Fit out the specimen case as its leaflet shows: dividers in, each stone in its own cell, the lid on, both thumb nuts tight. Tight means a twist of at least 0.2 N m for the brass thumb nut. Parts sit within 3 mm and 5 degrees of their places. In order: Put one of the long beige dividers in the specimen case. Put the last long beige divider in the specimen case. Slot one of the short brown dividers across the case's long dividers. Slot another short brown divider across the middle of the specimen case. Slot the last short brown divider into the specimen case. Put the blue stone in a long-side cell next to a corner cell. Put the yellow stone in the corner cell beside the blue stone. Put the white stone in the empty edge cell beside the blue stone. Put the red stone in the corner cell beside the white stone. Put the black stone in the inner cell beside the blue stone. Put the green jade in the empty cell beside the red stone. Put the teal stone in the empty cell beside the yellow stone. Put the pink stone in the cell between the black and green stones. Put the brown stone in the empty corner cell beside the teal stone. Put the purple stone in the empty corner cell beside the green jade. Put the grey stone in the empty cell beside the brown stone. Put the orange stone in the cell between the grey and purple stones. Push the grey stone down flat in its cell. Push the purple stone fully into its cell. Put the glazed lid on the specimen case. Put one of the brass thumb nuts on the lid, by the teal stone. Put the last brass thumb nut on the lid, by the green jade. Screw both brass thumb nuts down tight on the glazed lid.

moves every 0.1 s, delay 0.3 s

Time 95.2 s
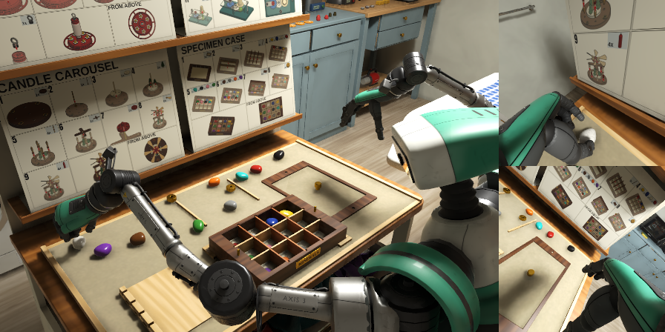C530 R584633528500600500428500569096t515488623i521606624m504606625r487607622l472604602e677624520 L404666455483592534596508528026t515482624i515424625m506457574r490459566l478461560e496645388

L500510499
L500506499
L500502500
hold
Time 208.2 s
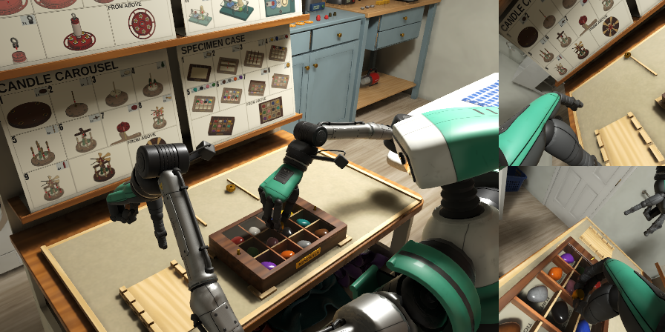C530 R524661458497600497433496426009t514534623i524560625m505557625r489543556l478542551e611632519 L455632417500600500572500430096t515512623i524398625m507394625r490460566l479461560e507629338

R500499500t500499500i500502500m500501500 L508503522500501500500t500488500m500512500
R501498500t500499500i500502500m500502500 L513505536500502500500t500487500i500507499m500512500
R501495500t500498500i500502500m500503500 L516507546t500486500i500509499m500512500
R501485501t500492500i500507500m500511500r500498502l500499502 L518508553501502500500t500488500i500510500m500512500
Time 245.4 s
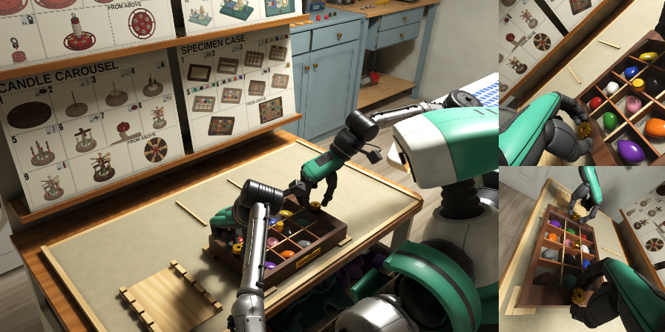C530 R548660478501600502411502455029t515524624i524569626m506569625r490541565l478540558e642623526 L499661437503600500572498431029t515475624i523431625m506431625r490460566l478461559e507630338

R500500499499450499500e459510491 L500498500498449501500e490472549
R500500499499467499500 L500499500498467500500
R500499499499486499500 L500499499498486500500
hold
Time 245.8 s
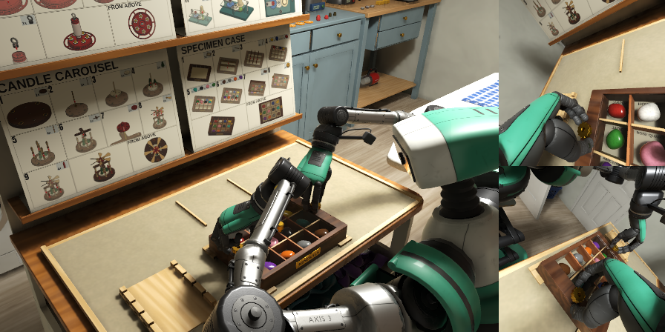C530 R547661479500600501468501405029t515524624i524569626m506569625r490540566l479539560e627630525 L499661437502600501600498504029t515475624i523431625m506431625r490460566l478461559e501619358

hold
R501499499500503500500t500503500i500496500m500498500 L501499500500503500500t500498500i500502500m500502500
R501499499500507500500t500505500i500494500m500495500 L501499500500507500500t500495500i500505500m500504500
R501499500500512500500t500505500m500495500 L501499499500513500500m500504500
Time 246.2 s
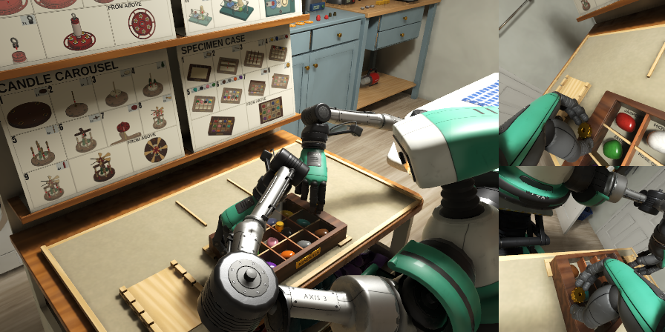C530 R547661478501600500488500401029t515524624i524569626m506569625r490540566l478539560e624631525 L499661437502600500597498524029t515475624i523431625m506431625r490460566l478461559e501617361

R501499500500518500500t501510498i499495499m500495499r500500499l501501499 L501499499500519500500t501496499i500502499m500501499e504505482
R501499500500531500500t502518495i498491497m499493497r500500497l501500497e527492506 L501500499500531500500t501487496i499504498m500504498r500500498l501500498
R501499500500542500500t503519493i498490496m499492496 L501500500501542500500t501480493i499508497m499508497r500500497
R500498499500549500500t503515495i499492497m500494497r500500497l501500497 L500499499501550500500t501474491i499512497m499511496l501499497
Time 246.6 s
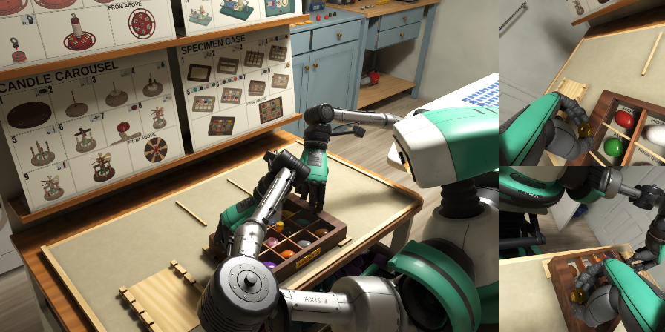C530 R548661478501600500476500403022t514528625i524565626m506566626r490540566l478539560e628631526 L499661437502600500599498511023t515472625i523435626m506434625r490460566l478461559e501619357

R500498499500553501500t503514496i499491497m500493497r500500497l501501497e532479500 L499500499501554500500t502472489i498514496m499513495r500500497
R500498499500553501500i499491498m500493498 L499500499501556500500t501473489r500500497l501500498
R500498499499553501500t503516496i498491498r500500497l500500498 L500500499501555500500t501475490l500500498
R500498499499553500500r500501497l500500498e500470490 L499500500501555499500t500478492i499511496m501510496r500500497l500500498
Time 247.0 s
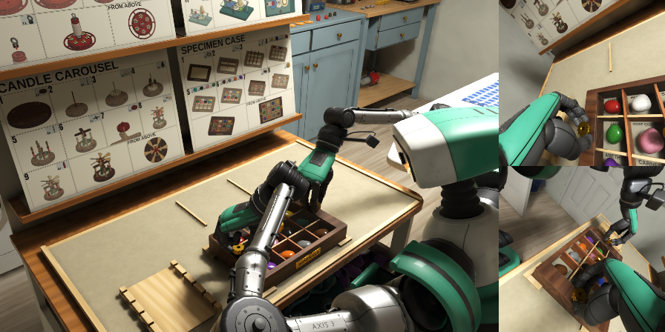C530 R548661478502600501425502434019t514530624i524564625m506564624r490540563l479539556e641624527 L500661437503600499588497452018t516469624i524436625m505436624r490460563l479460557e506628340

R500499499500554500500t503514496i498493498m500494498l500500498 L499500500502556499500t499480493i499510497m501509497l500500498
R500499499500555500500t503510497i499494498m500496498r500501497l500501498 L500500500502557499500t499482494i499509497m501508497r500499497l500499498e498498504
R500499499500556500500t503507499i499495499m500497499 L500500500502557499500t498484495i499507498m500507498l500499498
R500499499500556499500t503506499i499496499m500497499r500501499l500501499 L500500501501556499500t498485495m500506498r500499498l500499498
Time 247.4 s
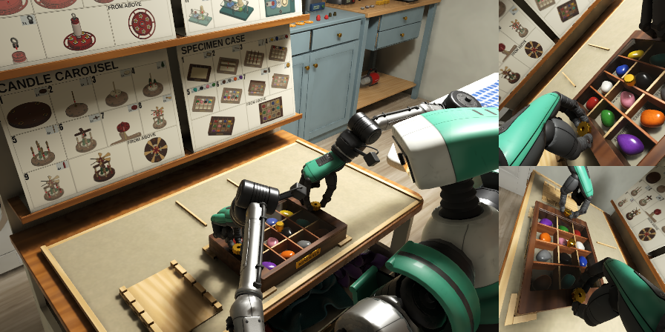C530 R548661478501600500400501504019t514530624i524564626m506564625r490540559l479540554e643613523 L500661437502600498528498404018t516470624i523437625m505436624r490460560l479460554e510635333

R499500499501556499500t503505499i499496499m500497499r500502500e453472469 L500500501501556499500t498486496i500506499r500499498e482486532
R500500499501556499500t503504499m500498499l500500501 L500499501501557499500t498487496m500505498l500499499
R500500499501556499500t503503499i500497499r500500502e456484467 L500499501500557499500i499505499r500498499
R500500500500556498500r500499503l501499502 L501500501500557499500
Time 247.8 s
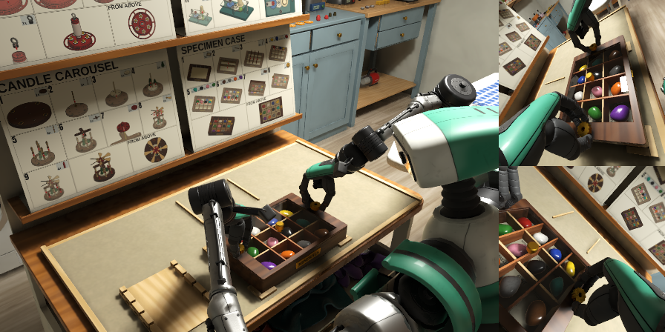C530 R548661478500600499433501574020t514530624i524564626m506565625r490541557l478541552e627601514 L499661437501600500451500413019t516470624i523437625m506436624r490459557l478459552e505631341

R501500500500555498500t502505499i499496499m500497499e463496470 L501499501500556499500t498488497e487489548
R501501499500551498500t502509498i499495499m500495499r499500500l500500501e471497474 L501499501500552499500t498489497i499504498
R501500499500544499500t502512497i499494498m500494498r499501498l500501499e480493475 L501499501500545500500
R501500499500527499500l500501498 L502499501499528500500m500504499
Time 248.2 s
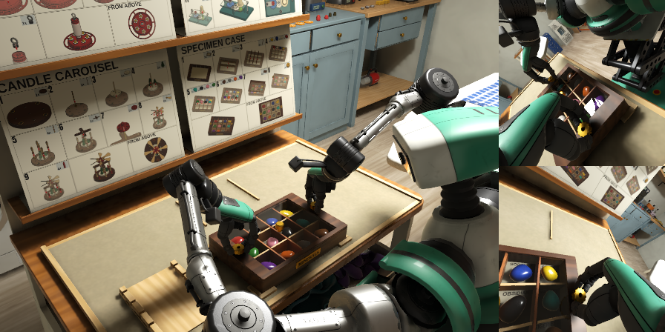C530 R547660479500600500505500600020t515529624i524564625m506565625r490542559l479540553e611596502 L499661437501600501403502475019t515470624i523437625m506436624r490457556l478458551e499626360

Rt501509497m500495498r500501498 L502499501499512500500t499486496i499506499m500506498
Rt501508498r500501498l500501498 Lt499484495i499507498
R501500499500500500500 Lm500507497
Rt501511497
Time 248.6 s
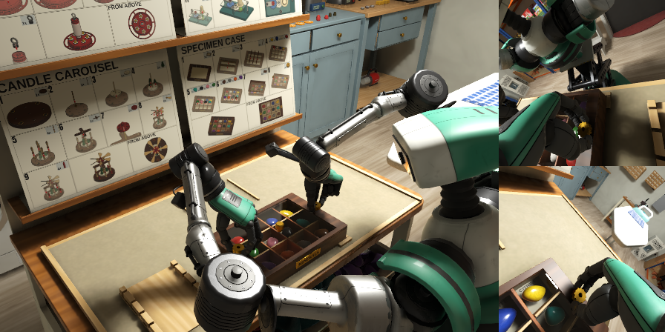C530 R547660479501600500554499584019t516530624i524564625m506565625r490542558l478541552e605595496 L499661437502600500403502526020t515471624i523436625m506436625r490457556l478458551e498624369

Rr500500499 Lt499485496i499506499m500506498
Ri498493498 L501499500500500500500
Rm500494498
hold
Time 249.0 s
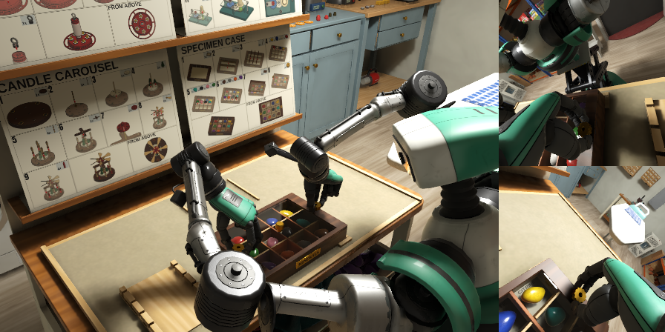C530 R547661479501600501554499584019t515530624i524564625m506565625r490543556l478542551e605595496 L499661437502600500404502527019t515470624i523437625m506436624r490457556l478458551e498624370

hold
L501499500
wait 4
R501499499500494500500t500505499i500497499m500497499 L501499500500494500500t499493498i500503499m500503499
R501499499500487500500t500499500i500499500m500499500 L502499501499487500500t500499500i500500501m500501500
R501499499500474500500i500501500m500501500 L502499501499474500500t500501500i500499500m500499500
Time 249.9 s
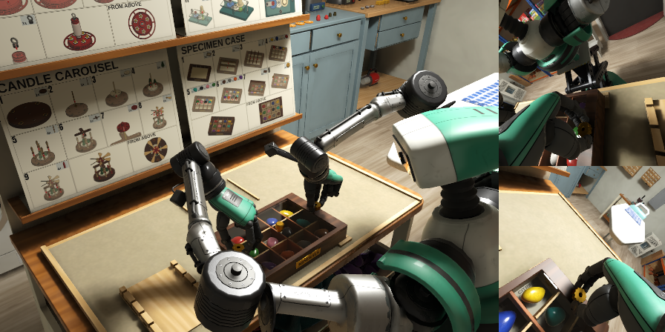C530 R547661479501600501554499584019t515530624i524564625m506565625r490543556l478542551e605595496 L499661437502600500404502527019t515470624i524436625m506436625r490457556l478458551e498624369

R501500499500461500500t499498500i500501500m500502500 L502500500500461500500t500501500i500498500m500498500
R501499499500451500500t499498500i500502500m500503500e528498521 L501500499500450500500t500501500i500498500m500497500e509506458
R501499499500447500500t499497500i500502500m500503500 L501500499500445500500t501501500i500497500m500497500
R501498500500445501500t500498500i499502500e540507530 L501499499500443500500t501502500i500497500
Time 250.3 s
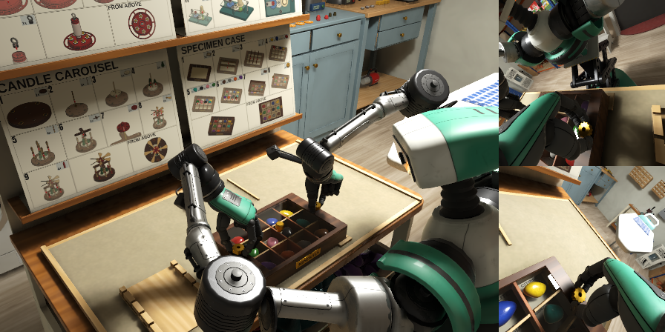C530 R548661478501600500530499595022t516528624i524565626m506566625r490543556l478542551e610594500 L499661437502600499400502501023t515473625i524435626m506435625r490457556l478458551e498626362

R501499500500444501500 L501499499500443500500
R501498500500444501500i500501500r500499501l500499501e545521533 L500499500500443500500i500498500r500501502l500501501
R501499501500444500500t500499500i500501500r500499502 L500500500500443501500m500499500r500500504l501502503
R500499501500444500500r500498506l501498505e542530527 L500500500500442501500r500501504l501502506
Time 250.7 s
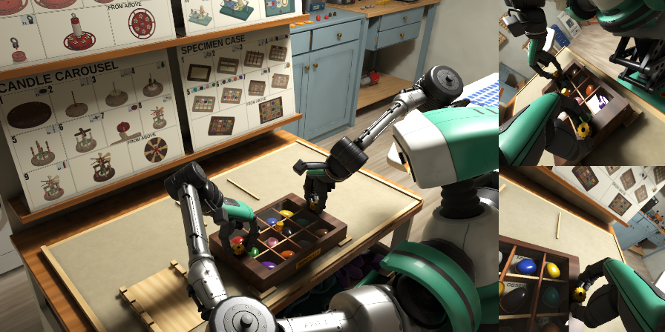C530 R548661478501600500456500590027t515526624i524568626m506569625r490543556l478542551e625597511 L499661437502600499428501431028t515475625i524432626m506432625r490457556l478458551e504630344

R500500501500445501500r500499504l501499504 L500500500500442501500r500502506l500501504
R500499502499447501500l500500504 L500498500500445501500r500502505l500500502
R500499503499448500500r500498503l500499504 L500499500500447501500r500501505l500500502
R499500502499448500500r500498503l501499504e499536512 L500499500499446501500r500500502e492485515
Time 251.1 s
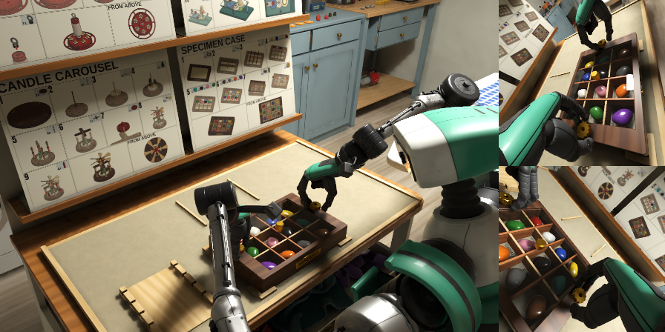C530 R548661478502600501405502530029t515525624i523569626m506569625r490541560l478540554e642609521 L499661437503600499501499400030t515475625i524431626m506431625r490458560l479460555e510634333

R499500501499446500500r500499503 L499499500499444501500r500500502
R500501502499445500500 L499499500499442501500l500500502
R500500501499444499500r500501501 L499500500498442501500e482466546
R499501500499445499500r500501501 L499499500498444501500
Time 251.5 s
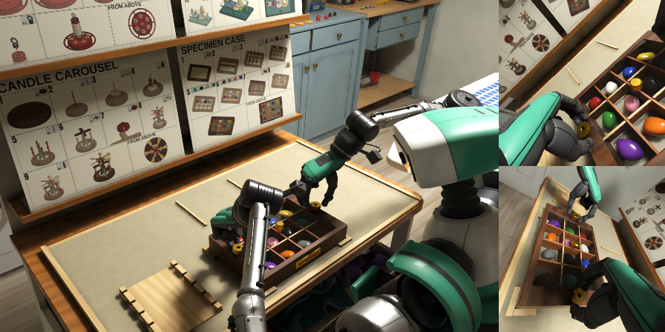C530 R548660478501600502406502466029t515525624i523569626m506569625r490539563l478539558e644619525 L500661437503600500563498423030t515475625i524430626m506431625r490460565l478460557e509632335

R499500499499448499500r500501501 L499498500498448501500l501501501
R500500499499465499500e470505492 L501499500498465501500
R500499499499485499500r500500501 L501499499498484501500
R501499499500497499500
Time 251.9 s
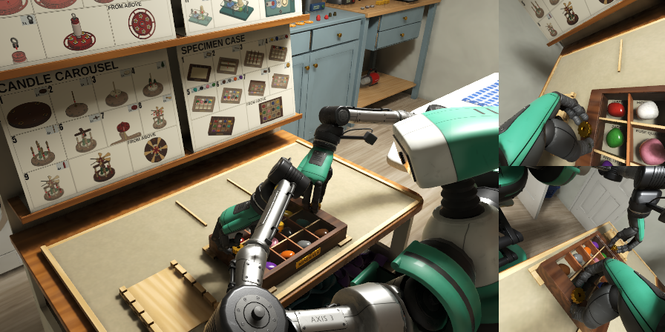C530 R548660479500600501458501409029t515525624i523569626m506569625r490540565l479539559e632629526 L499661437503600501600497492030t515475625i524430626m506431625r490460566l478460559e503620352

hold
Ri500497500m500498500 Lt500498500i500503500m500501500
R500500500500503500500t500504500i500494500m500495500 L499500501500503500500t500495500i500506500m500504500
R500499500500506500500 L500500500500507500500
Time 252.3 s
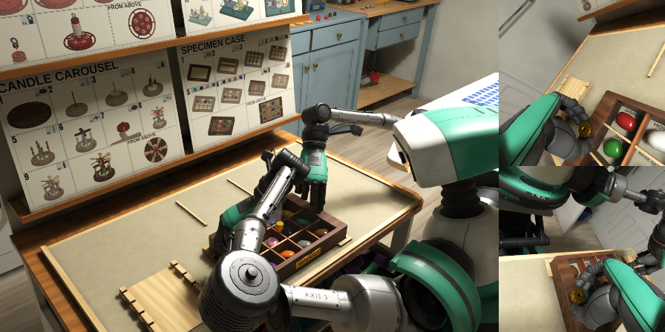C530 R548660478501600500489500401029t515525624i523569626m506569625r490540566l479539559e624630524 L500661437502600500597498525030t515475625i524430626m506431625r490460566l479461560e501616361

R501499500500511500500 L501499499500512500500m500504501
R501499500500517500500i500496499 L500499499500517500500t500495499i499503499m500500499r500500499l500500499
R500499500500528500500t501514496i499491497m500493497r500501498l500500498 L500500500500528500500t501490497i499506498m500502498r500500497l500500497
R500499500500539500500t503524491i498486495m499488494r500500497l500500497e532489506 L500500500500540500500t500489497m500503498l501500497e509518462
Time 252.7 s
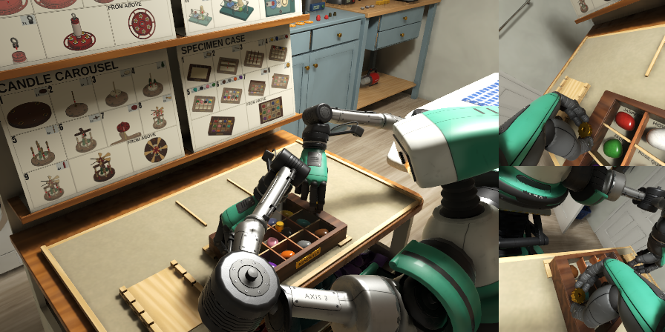C530 R548661478501600500485500401023t515527624i524565626m506565625r490540566l479539559e625630525 L499661437502600500598498520023t515472625i524435626m506434625r490460566l479461560e501617360

R501499500500548500500t503522493i498488496m499489495l501500497 L500500499501549500500t500488496r500500497
R501498499500553501500t503520493m500490496r500500497l501501497 L500500499501554499500t500486496i499507498m500504499r500500497l501499497
R500498499500554501500t503518495m500491497r500500497e526475498 L500500499501555499500
R500498499500553501500t503515495i498490497m500492497l500500498 L500500500501555500500t500486496i499509497m500506498r500500497
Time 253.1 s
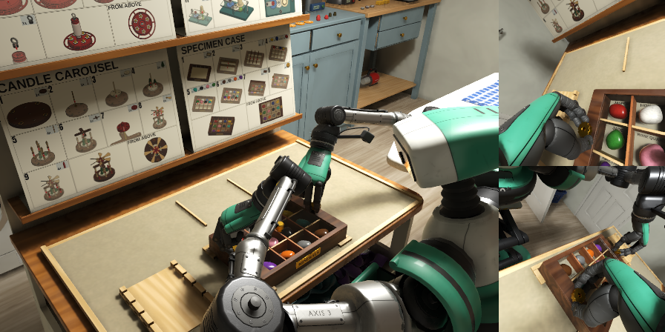C530 R548661478502600500442501419018t515530623i524563625m506563624r490540564l479539557e638627527 L499661437502600499596498473020t516471624i524436625m506435624r490460564l479461557e504624345

R500498499500553500500t503513497i498492498m500494498r500500497l500500498 L500500500502555500500r500500497l500500498
R500499499500554500500t503510497i499493498m500495498l500500498 L500500500502556499500t501486496i499508498l500500498
R500499499500555500500t503508498i499494498m500496498r500501497l500501498e478467485 L500500500501556499500r500499497l500500498
R500499499500555500500t503507499i499495499m500496499l500501498 L500500500501557499500
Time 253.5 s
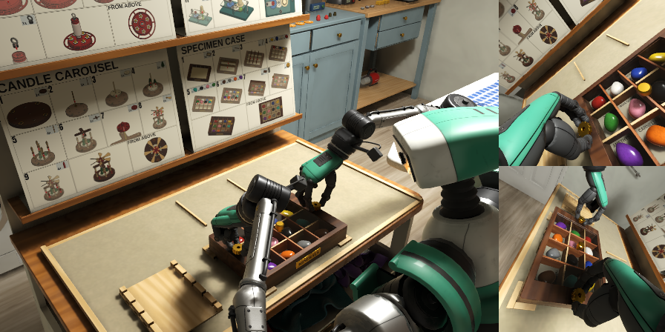C530 R548661478501600500402502482018t514530624i524563625m506563625r490540561l479540555e644617525 L500661437502600499550498413019t515470624i524437625m506435624r491460560l479460555e510634333

R500499499501555500500e460466474 L500500500501557499500t501487497i499507498m500504499l500499499e487488521
R500500499501556499500t503507498r499501498l500501499 L500500500501557498500t501488497i499506498r499499499l500499499
R500500499501556499500t503506498e454476467 L500499500501556499500t501489497m500503499
R500500499500556499500t503504499i499496499m500497499r499502499 L501500501501557499500t501490497r499499499l500499499
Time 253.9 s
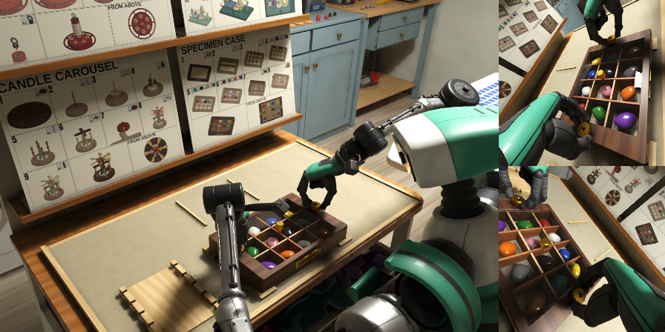C530 R548661478501600499417501556019t514529624i524563626m506564625r490541558l479541552e633604518 L499661437501600499473499404019t515470624i524437625m506436624r491459557l479460552e507632338

R500500499500556499500r500501501l500500501e459489468 L501500501501557499500i499505498m500503499r500499499e484487546
R501500499500555498500t502506499i499495499m500496499 L501499501500556499500r500498499
R501500498501551498500t502507498i499495498m500496498e468498474 L501499500500552500500t501488497i499505499
R501501498500546498500r500500499e477494473 L501499500500547500500t501485496i499507498m500505498
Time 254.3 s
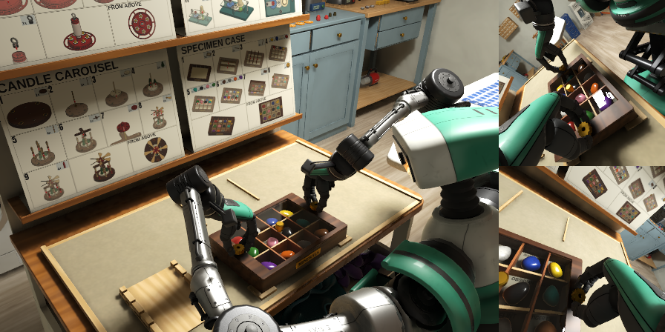C530 R547660479500600499482501598020t515529624i524563626m506564625r490542556l478541551e615597506 L499661437502600500412501453020t515471624i524437625m506436624r490458556l478459551e500627354

R501500498500531499500t501506499l500500499 L501499500499532500500i499508498
R501500498500514499500t501508498i499494498m500495498 L502499500499514500500
Rt501513497i499491498m500492498 Lt500486496m500504499
Rt502515495i498490497m500492497r500501500 Lt500487496i498507498
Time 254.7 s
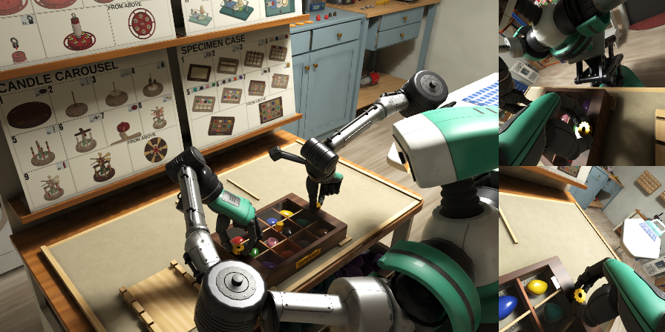C530 R547660479500600500549500587019t516529624i524563625m506564625r490542557l478541552e606595496 L499661437502600501402502521020t516471624i524436625m506436624r490457556l478458551e497625369

Rt501513496i498491497 Lt500488497i498506499m500503500
R501500499500495500500t500506499i499496499m500497499 L501499500499496500500t500495499i499503500m500501500
R501500499500490500500t500499500i500501500m500501500r500499500 L501499500499491500500t501500500i501500500m500500499
R501500499500478500500t500498500r500499500e510496506 L501499500499478500500t500501500i501499499m500499499e503500484
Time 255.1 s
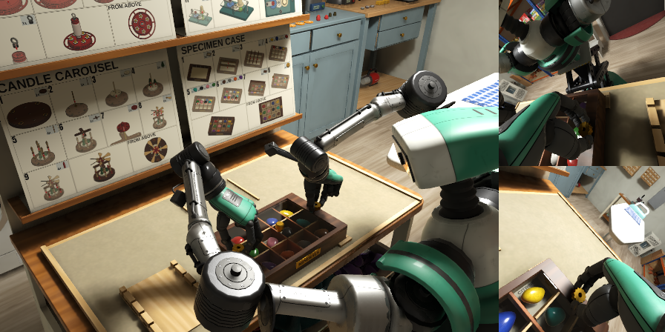C530 R547660479501600501555499584018t516530624i524563626m506564625r490542556l478541551e605595496 L499661437502600501404502527019t516471624i524437625m506436624r490457556l478458551e497625369

R501500499499465500500i500502500m500502500 L501500500499464501500t500501500i500498500m500498500
R501499499500453500500t499498500i500502500m500503500 L501500499500453501500t500502500i500497500m500497500
R501499499500447500500t500498500i500502500e532500524 L501500499500447500500t501502500i500497500m500497500e512508454
R500498499500445500500 L501499499500443500500t501502500m500499500
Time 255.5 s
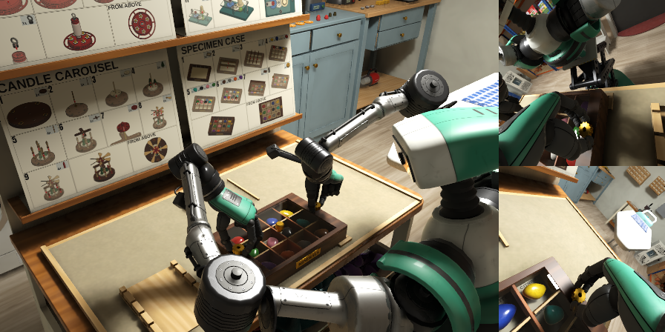C530 R548661479501600500535499594022t516528624i524565626m506565625r490542557l478541551e609594499 L499661437502600500400502505023t516473625i525435625m506435624r490457556l478458551e498625364

R501498500500444501500t500499500i500502500m500501500r500500501l500500501 L501499499500442500500i500498500r500501501l500501501
R501499500500444501500t499499500m500501500r500498503l500500503e544520533 L500500499500442500500t499501500m500499501r500501502
R501499501500444501500 L500500500500442500500i499499500r500502506l500502505
R501498501500444500500r500498503l500500503 L500499500500442501500m500498501r500501504l500501504
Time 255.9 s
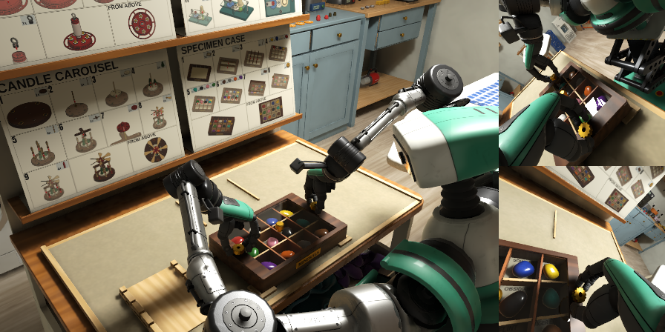C530 R547660478502600500462501592027t516526624i524568626m506568625r490542557l478541551e624596510 L499661437502600499424501435028t516475625i525432625m506433624r490457556l478458551e503629345

R501499501500445500500l501498504e537533524 L500499500500443501500m500499500r500503504l501502504
R500500501500446501500r500500502l501499502 L500499500500444501500r500501505l501501504
R499500502499448501500r500500502l500500502 L500499500500446501500l501500504
R499499502499448500500t500499501r500500502l500500502 L500499500499446501500e494487511
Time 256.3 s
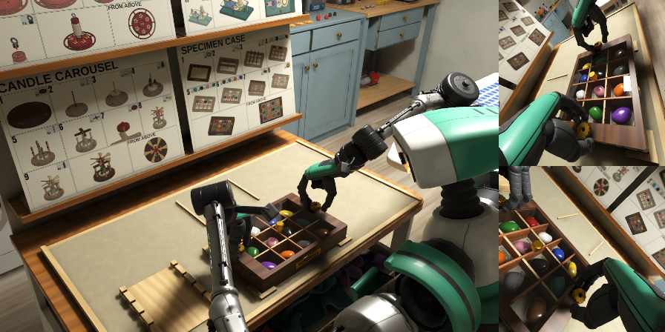C530 R548660478502600501407502536028t515525624i524569626m506569625r490540560l478541555e641608521 L499661437502600499495499400030t515476625i524431625m506431625r490459561l478460555e510634333

R499500502499447500500r500500502e491535510 L500499500499445501500
R500500501499445500500r500500502 L499499500499443501500r500500501e484469533
R500502501499444499500r500500502 L499500500499442501500
R499499500499445499500r500500502l501500501 L499498500499443501500
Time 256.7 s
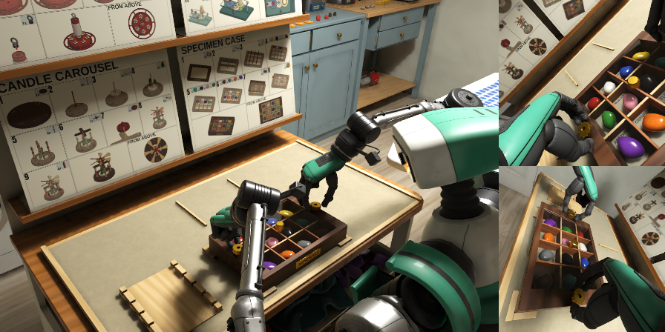C530 R548661478502600501404502471029t515525624i524569626m506569625r490540562l478540557e645617525 L500661437503600500559498419030t515476625i524431625m506431625r490460565l479461559e509633334

R500500499499447499500e456513492 L500499500498446501500
R500500499499459499500r500501501l501499501 L500499500498459501500
R500500499499479499500 L500499499498479501500
L501500499
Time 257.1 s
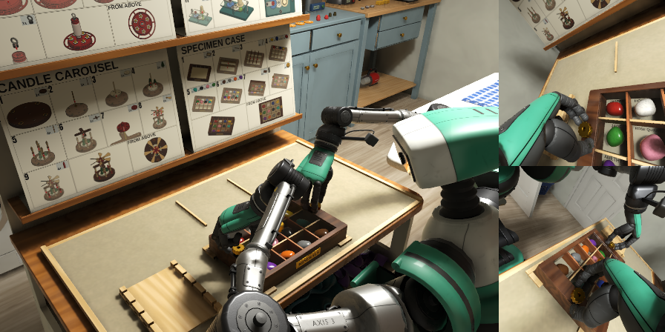C530 R548660478500600501462501408029t515524625i524569626m506569625r490540565l478540559e629630526 L499661437503600502600497496030t515476625i524431625m506431625r490460566l479461560e502618355

L501499499499499500500
hold
L500500500
hold
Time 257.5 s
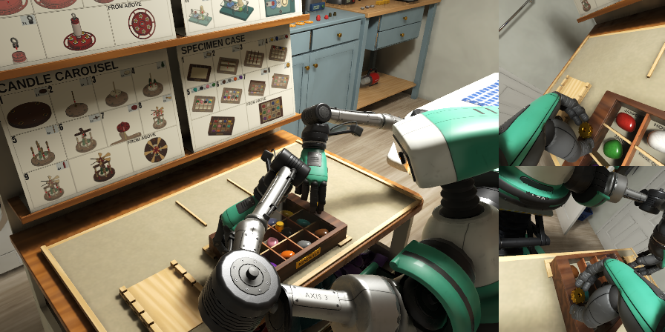C530 R548660478501600500489500401029t515524625i524569626m506569625r490540566l479539560e624631525 L499661437502600500597498524030t515476625i524431625m506431625r490460566l479461560e501616361

Rt500504500i500496500m500497500 Lt500496500i500503500m500502500
R500500501500503500500t500506500i500495500m500495500 L500500500500503500500t500494500i500505500m500505500
R500500501500507500500 L500500500500508500500i500505500
R500500501500512500500t500509498i499495499m500496499l500500499 L500500500500513500500t500496499i500501500m500501500
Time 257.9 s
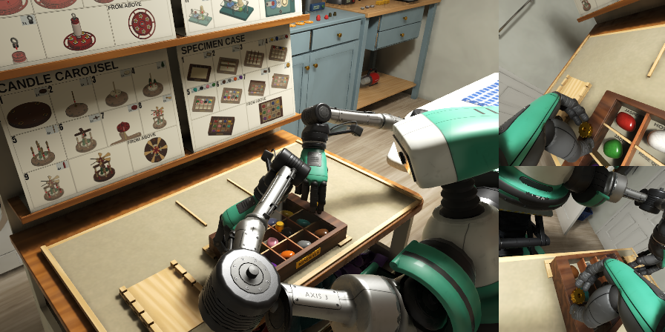C530 R548661478501600500488500401028t515525625i524568626m506568625r490540566l479539560e624631524 L499661437502600500597498524029t515475625i524432625m506431625r490460566l479461560e501616361

R500499500500518500500t501514496i499492498m500495498r500500497l500500497 L500500500500519500500t501488496i499504498m500503498r500500498l500500498
R500499500500530500500t501511497i499494498m500496498l501500497e526492506 L500500500500530499500t501482494i499507497m500506497r500500497e505513471
R500499500500542500500t501507498m500497499r500500497 L500500499501542499500t500482494m500507497l501500497
R500499500500550501500t501505498i499496498m500498499r500500497l501501497 L500499499501551500500t500478492i499509497m500509496r500500497
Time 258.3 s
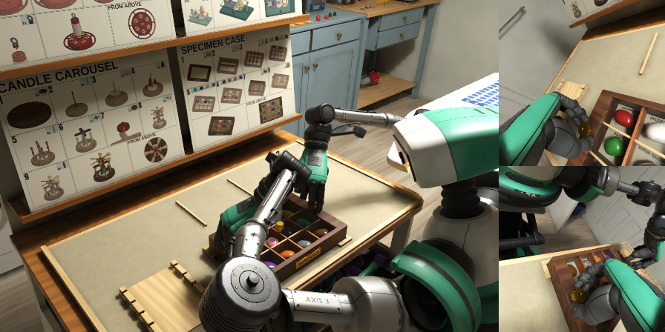C530 R548661479501600500472501404020t515530624i524565626m506565625r490540565l479539559e628630526 L499661437502600500600498507022t516472624i524435625m506435625r490460566l479461559e502618357

R500499500500553501500i499496499e533479500 L499499499501555500500t501476491i498510497m500511496r500500497l501499498
R500498500500553501500t501507498i499495499r500500497 L499500499501555500500t500475491i498511497l500500498
R500498499500553500500t501511497i498493498m500496498r500500497l500500498 L499500499502554500500r500500497l500500498
R500499499499552500500t502516495i498490497m500493497l500500498 L499500500502554499500t500477492l500500498
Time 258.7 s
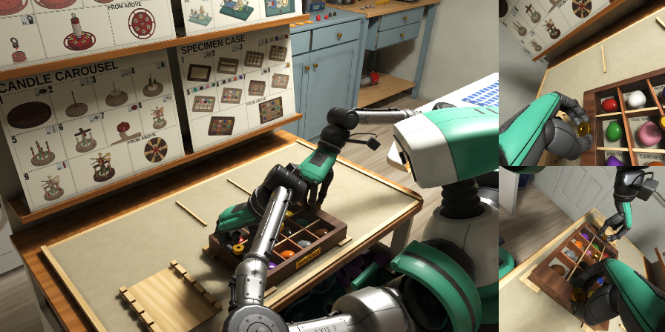C530 R548661479501600500425501434020t515529624i524565625m506565625r490540562l479540555e638627527 L500661437502600499587497452019t517469624i524437624m506435624r490460562l479461556e504625345

R499499499499552500500t502515496m500494498r499501498e487469487 L499500500501554499500t499480493i499508497m499509496r500499497l500499498
R499499499500554500500t503516496m500494498r499501498l500501498 L499500500501555499500t499482494i499507498m499508497l500499498
R499499499500555500500 L499500500502556499500t498484495i499506499m500507498r500499498l500499498e491493514
R499499499500556500500t503515496i499492498r500501499l500501499 L499500501502557499500
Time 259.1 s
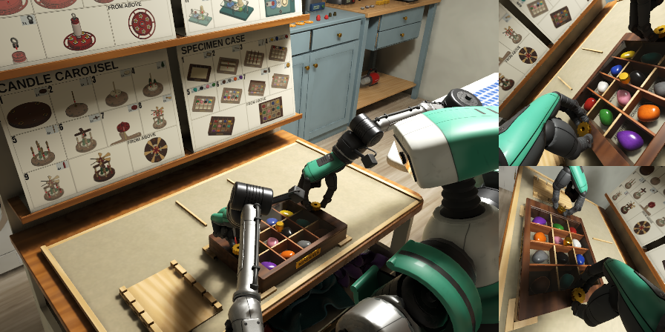C530 R548661479502600500401502512019t515530624i524564625m506564624r490540558l479540553e643613523 L500661437502600498520498402018t517470624i524437624m506436624r490460559l479460554e510634333

R499499499500556499500t503514496i499493498m500495498r500501499e455471470 L499499501502557499500t498485496i499506499m500506498r499499499l500499499e483484531
R499500500500556499500t503512497i499494499m500496499l500501499 L499500501501557499500t498487496i499505498l500499499
R499500500501556499500t503510498i499495499m500497499r500501499e456484467 L499499502501557499500t498488496i499503498m500504498r499499499
R499500500501556499500t504509498i499496499r500502499 L500499502501557499500t497490497i499503499r500499499
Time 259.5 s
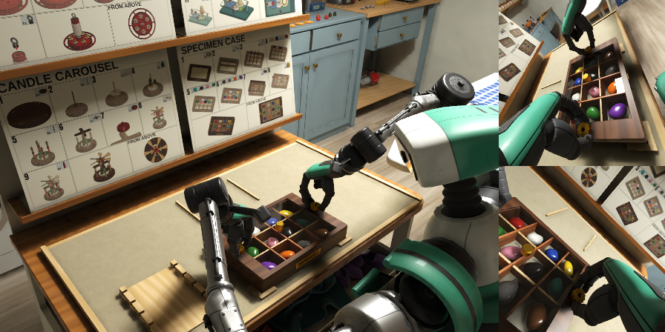C530 R548661479500600499431501573019t514530624i524564625m506564625r490541557l479541551e632603517 L499661437501600499452500412019t516470624i524437625m506436625r490459557l478459552e507632338

R499501500500555498500t504508498i499497499m500498499e463496471 L500499502500556499500t497489497r500498499e487488548
R500501500499551498500t504507498i499498499m500499499r500500501l500500501 L501499502500552499500t498484495i499506498m500507497
R500500500500545499500t504506499m500499500e479494475 L501499502500546500500t499483495i499508498
R500500499500530499500t504507498r500499502l501499502 L501499502500530500500
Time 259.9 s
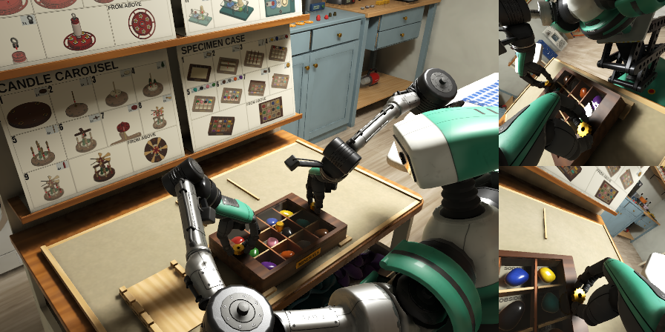C530 R547661479500600500513500599020t514529624i524564626m506564625r490543556l478542551e611596503 L499661437502600500402502482020t516470624i523436625m506435624r490458556l478458551e499626359

R500500499t504511497i499495499m499497499 L502498501499513500500t499482494m500508497
Rt504513496i499494498m499495498r499500500l501500500 L502499501t498483495
Rt503513497i499493498m500494498 Lt498484495i499506498m500507498
Rt503514496i499493498r500501498l500501499 L501499500500500500500
